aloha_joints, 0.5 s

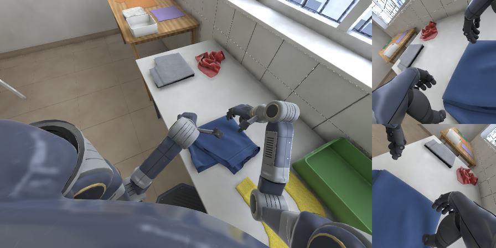R joints 9 22 -16 101 25 -92 -28, 479 -101 882, -3 -3 -100, 73 68 -4, 61, tips 15 9 124, 21 85 125, 4 85 125, -13 86 121, -28 88 109. L joints -25 2 -12 124 -28 -96 37, 382 84 893, 4 0 -100, -98 -18 -4, 61, tips 15 -9 124, 21 -85 125, 4 -85 125, -13 -86 122, -28 -87 109. Torso joints 584. Base. Head 17 59. Camera 97 20 1430, 49 15 -86, 29 -96 0
[-0.443, 0.036, -0.201, 2.158, -0.480, -1.673, 0.653, 0.64, 0.015, -0.009, 0.124, 0.021, -0.085, 0.125, 0.004, -0.085, 0.125, -0.013, -0.086, 0.122, -0.028, -0.087, 0.109, 0.149, 0.381, -0.283, 1.762, 0.437, -1.599, -0.480, 0.64, 0.015, 0.009, 0.124, 0.021, 0.085, 0.125, 0.004, 0.085, 0.125, -0.013, 0.086, 0.121, -0.028, 0.088, 0.109, 0.584, 0.000, 0.000, 0.000, 0.295, 1.028]

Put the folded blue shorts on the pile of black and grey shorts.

[-0.395, 0.190, -0.136, 1.937, -0.360, -1.758, 0.737, 0.65, 0.015, -0.008, 0.124, 0.021, -0.085, 0.125, 0.004, -0.085, 0.125, -0.013, -0.086, 0.122, -0.028, -0.088, 0.109, 0.026, 0.635, -0.322, 1.352, 0.402, -1.527, -0.415, 0.65, 0.015, 0.009, 0.124, 0.021, 0.086, 0.125, 0.004, 0.085, 0.125, -0.013, 0.086, 0.121, -0.028, 0.089, 0.109, 0.584, 0.000, 0.000, 0.000, 0.295, 1.028]
